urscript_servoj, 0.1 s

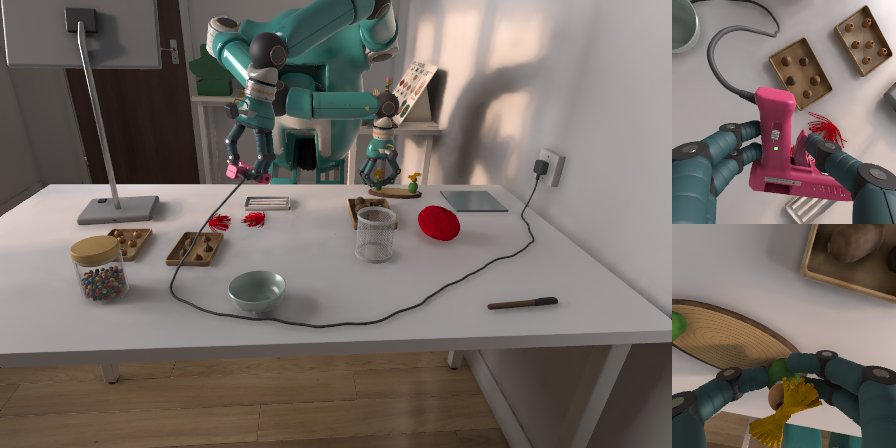R joints 88 -18 -74 66 61 -92 163, 260 256 26, 1 -1 -100, 44 -90 1, 17, tips 0 -20 129, 12 11 130, -12 18 131. L joints 129 25 -121 64 -42 49 -74, 601 -47 176, 13 -23 -96, -49 -86 14, 36, tips 0 27 146, 12 -27 147, -12 -27 147. Torso joints 440. Base. Camera 1417 193 452, -90 -5 -43, -7 100 3
servoj([1.5411, -0.3059, -1.2871, 1.1487, 1.0576, -1.5997, 2.8394]) # right
rq_move(221) # right
set_thumb([0.000, -0.020, 0.129]) # right
set_index([0.012, 0.011, 0.130]) # right
set_middle([-0.012, 0.018, 0.131]) # right
servoj([2.2434, 0.4416, -2.1094, 1.1146, -0.7361, 0.8593, -1.2937]) # left
rq_move(182) # left
set_thumb([0.000, 0.027, 0.146]) # left
set_index([0.012, -0.027, 0.147]) # left
set_middle([-0.012, -0.027, 0.147]) # left
set_torso([0.440])
set_base([0.000, 0.000, 0.0000])

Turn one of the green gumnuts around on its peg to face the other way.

servoj([1.5388, -0.3012, -1.2876, 1.1589, 1.0572, -1.6025, 2.8440]) # right
rq_move(250) # right
set_thumb([0.000, -0.016, 0.128]) # right
set_index([0.012, 0.009, 0.129]) # right
set_middle([-0.012, 0.013, 0.129]) # right
servoj([2.2429, 0.4419, -2.1083, 1.1134, -0.7349, 0.8613, -1.2949]) # left
rq_move(212) # left
set_thumb([0.000, 0.017, 0.143]) # left
set_index([0.012, -0.021, 0.146]) # left
set_middle([-0.012, -0.020, 0.146]) # left
set_base([0.000, 0.000, 0.0004])
